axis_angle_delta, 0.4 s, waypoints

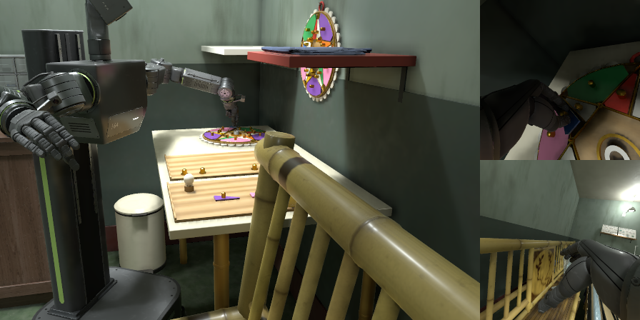R 389 -576 259, 72 1 -69, 53 -65 54, 81, tips 13 -10 103, 18 89 104, 3 90 105, -11 90 102, -24 88 86. L 248 722 53, 0 -1 -100, 5 -100 1, 6, tips 13 -27 105, 20 -45 106, 6 -46 105, -8 -35 52, -18 -33 47. Base. Camera 815 -1084 437, -27 92 -29, 96 29 1

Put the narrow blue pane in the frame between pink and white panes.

right position: 0.0 0.0 0.0; index: 0.0 0.0 0.0; middle: 0.0 0.0 0.0; ring: 0.0 0.0 0.0
left position: 0.1 0.0 -0.1; gripper: 0.0; thumb: 0.0 -0.3 -0.1; index: 0.0 0.3 -0.1; middle: 0.0 0.1 -0.1; ring: 0.0 0.0 0.0; little: 0.0 0.0 0.0
base: 0.0 0.0 0.0
